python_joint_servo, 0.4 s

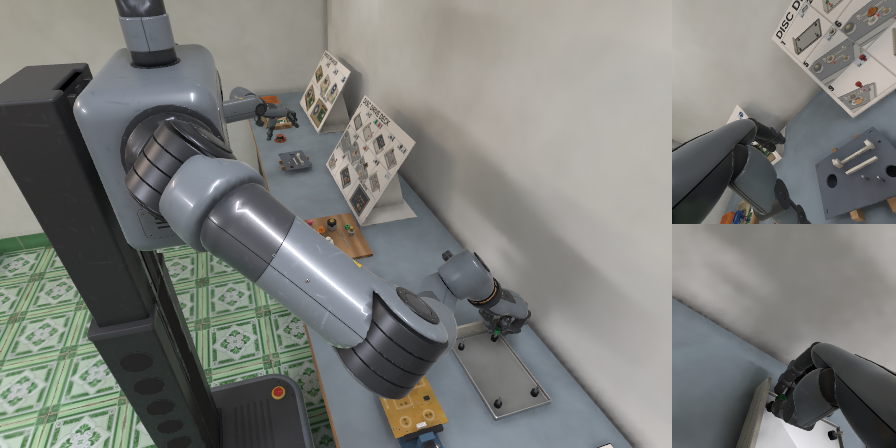R joints 47 55 -84 91 16 -48 94, 626 -217 46, 6 -1 -100, 99 -16 6, 6, tips 16 35 123, 24 57 124, 6 58 124, -14 43 57. L joints -35 42 34 95 47 -31 -13, 313 752 134, 15 36 -92, -92 -30 -27, 96, tips 17 13 122, 29 -106 123, 6 -107 125, -18 -107 121. Torso joints 770. Base. Camera 151 -638 714, 21 78 -60, 97 -26 0
right.servo_j([0.829, 0.960, -1.459, 1.589, 0.274, -0.833, 1.636])
right.gripper.move(0.006)
right.move_thumb(0.016, 0.035, 0.123)
right.move_index(0.024, 0.057, 0.124)
right.move_middle(0.006, 0.058, 0.124)
right.move_ring(-0.014, 0.043, 0.057)
left.servo_j([-0.605, 0.739, 0.590, 1.654, 0.827, -0.549, -0.224])
left.gripper.move(0.096)
left.move_thumb(0.017, 0.013, 0.122)
left.move_index(0.029, -0.106, 0.123)
left.move_middle(0.006, -0.107, 0.125)
left.move_ring(-0.018, -0.107, 0.121)
torso.move(0.770)
base.move(0.000, 0.000, 0.000)

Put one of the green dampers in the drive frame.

right.servo_j([0.812, 0.939, -1.460, 1.557, 0.251, -0.817, 1.645])
right.gripper.move(0.000)
right.move_thumb(0.017, 0.042, 0.121)
right.move_index(0.024, 0.054, 0.123)
right.move_middle(0.006, 0.055, 0.122)
right.move_ring(-0.013, 0.043, 0.057)
left.move_index(0.029, -0.106, 0.124)
